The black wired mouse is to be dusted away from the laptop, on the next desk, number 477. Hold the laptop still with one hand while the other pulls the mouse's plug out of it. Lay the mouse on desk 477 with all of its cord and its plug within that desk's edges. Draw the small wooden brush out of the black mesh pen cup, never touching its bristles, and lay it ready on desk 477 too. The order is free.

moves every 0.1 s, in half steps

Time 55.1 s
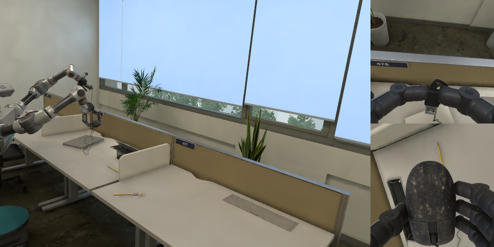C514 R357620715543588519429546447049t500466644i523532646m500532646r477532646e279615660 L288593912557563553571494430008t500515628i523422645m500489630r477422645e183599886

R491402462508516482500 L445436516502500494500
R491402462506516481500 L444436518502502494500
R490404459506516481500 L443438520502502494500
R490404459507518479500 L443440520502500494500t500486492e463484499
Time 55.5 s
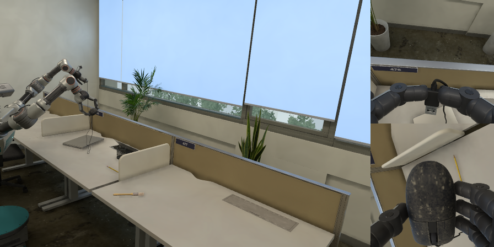C514 R355598706557580518431559458049t500466644i523532646m500533646r477532646e274607656 L275579915561559553570492429008t500515628i523422645m500489630r477422645e175596887

R490404457505518478500 L442440517502500494500
R489406455502516480500 L440438517502500494500
R489406455502516480500 L441440519502500494500
R491406455502518480500 L441440519502500494500
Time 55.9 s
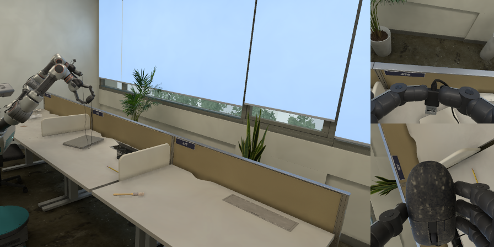C514 R353576696571569512437571469049t500466644i523532646m500533646r477532646e268598655 L262565919564556554569490429008t500515628i523422645m500489630r477422645e168593886

R491408455502518480500 L441440519502500494500
R489408457502516480500 L442440517502500494500
R489410457500516479500 L447444517502500494500
R492416460500516479500 L453450515502500494500
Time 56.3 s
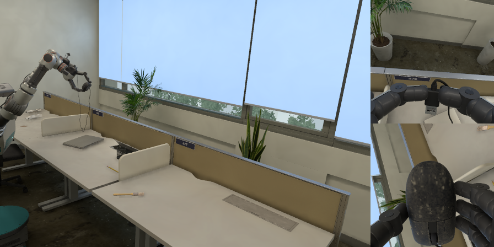C514 R351556686582557504445580478049t500466644i523532646m500533646r477532646e261589657 L249552923566552554568487428008t500515628i523422645m500489630r477422645e163589884

R495436469499512483500 L465464512501500496500
R496458480499508489500 L479478508
R500480492 L491488503501500498500
R501494498
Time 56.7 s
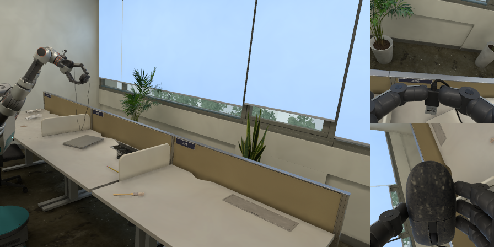C514 R350545681586550499450585482049t500466644i523532646m500533646r477532646e258584659 L244546925568551554568486428008t500515628i523422645m500489630r477422645e161587883

R500500500
hold
R500500500500502500500
R500500500
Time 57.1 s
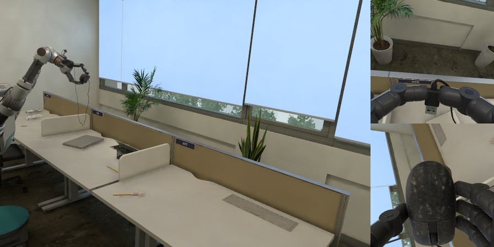C514 R350545680586550498450585482049t500466644i523532646m500533646r477532646e258584659 L243546925568550554568486428008t500515628i523422645m500489630r477422645e161587883

L500500500
L496496499
hold
hold
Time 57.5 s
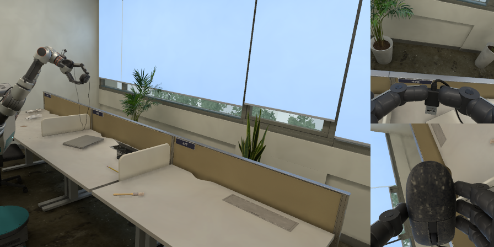C514 R351545681586550498450585482049t500466644i523532646m500533646r477532646e258584659 L243546925568550554568486428008t500515628i523422645m500489630r477422645e161587882

hold
hold
hold
hold
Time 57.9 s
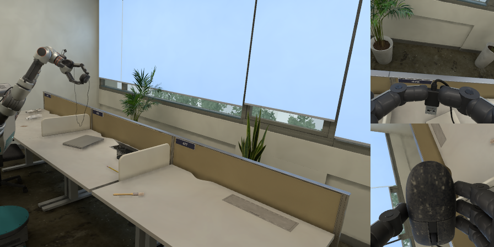C514 R351545681586550498450585482049t500466644i523532646m500533646r477532646e258584659 L243546925568550554568486428008t500515628i523422645m500489630r477422645e161587882

hold
hold
hold
hold
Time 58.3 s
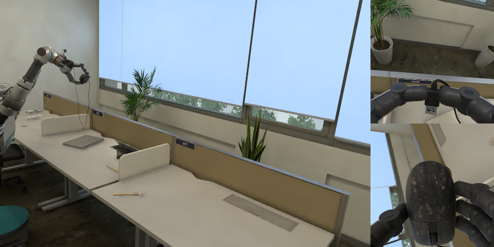C514 R350545680586550498450585482049t500466644i523532646m500533646r477532646e258584659 L243546925568550554568486428008t500515628i523422645m500489630r477422645e161587882

hold
hold
hold
hold
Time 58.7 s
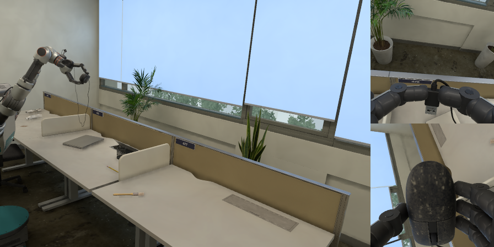C514 R350545680586550498450585482049t500466644i523532646m500533646r477532646e258584659 L243545925568550554568486428008t500515628i523422645m500489630r477422645e161587882

hold
hold
hold
hold
